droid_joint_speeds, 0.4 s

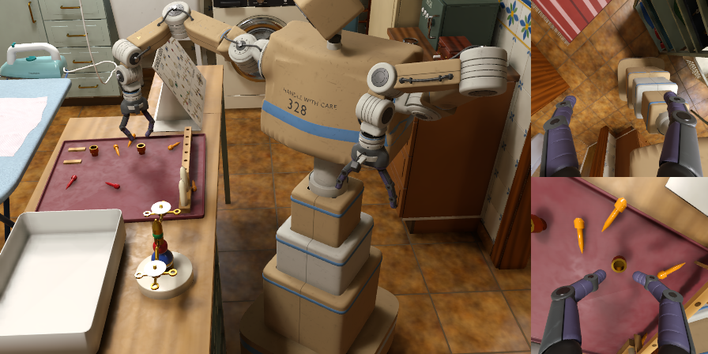R joints 50 105 -71 91 -69 10 -70, 167 -656 881, 0 0 -100, -86 51 0, 39, tips 0 -28 146, 0 27 147. L joints 139 36 -111 140 -65 30 -76, 260 227 1041, 0 0 -100, 0 -100 0, 126, tips 0 75 146, 0 -74 147. Torso joints 501. Base. Camera 1329 634 1894, -68 -45 -58, -54 84 -1

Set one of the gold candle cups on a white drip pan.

[-0.09, -0.13, -0.25, -0.11, 0.33, -0.02, 0.00, 0.73, 0.000, 0.013, 0.000, 0.000, -0.014, -0.001, 0.00, 0.00, 0.00, 0.00, 0.00, 0.00, 0.00, 0.00, 0.000, 0.000, 0.000, 0.000, 0.000, 0.000, 0.000, 0.000, 0.000, 0.000]
